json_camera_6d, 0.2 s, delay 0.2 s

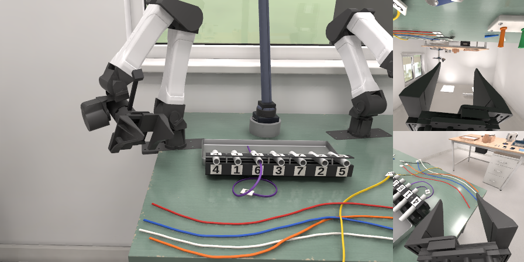R -90 7 731, 54 58 -61, -76 3 -65, 75. L 577 29 760, -9 71 -70, 98 -7 -19, 75. Camera 423, 1 -92 -39
{"right": {"position": [-0.090, 0.007, 0.731], "rotation": [0.356, -0.813, -0.460, -0.761, 0.033, -0.647], "gripper": 0.075}, "left": {"position": [0.577, 0.029, 0.760], "rotation": [0.180, 0.704, 0.687, 0.980, -0.066, -0.190], "gripper": 0.075}}

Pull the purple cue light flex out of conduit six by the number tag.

{"right": {"position": [-0.087, 0.007, 0.731], "rotation": [0.391, -0.810, -0.437, -0.733, 0.014, -0.680], "gripper": 0.045}, "left": {"position": [0.577, 0.029, 0.760], "rotation": [0.180, 0.704, 0.687, 0.980, -0.066, -0.190], "gripper": 0.075}}
